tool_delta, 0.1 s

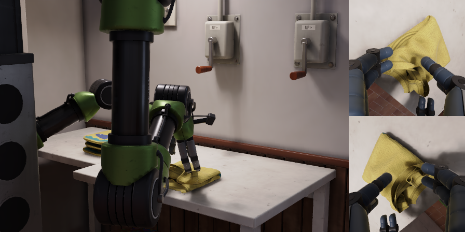R 42 354 1280, 23 91 35, 4 35 -94, 45, tips 0 -32 145, 12 30 147, -12 30 147. L -40 355 1342, 30 91 29, 92 -36 18, 43, tips 0 31 146, 12 -29 147, -12 -29 147. Base. Camera 431, 0 18 98, 100 1 0

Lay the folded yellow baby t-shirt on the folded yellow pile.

R507495500487495500504t500498500i500502500m500502500 L508506499514495501505t500502500i500498500m500498500 B500500500
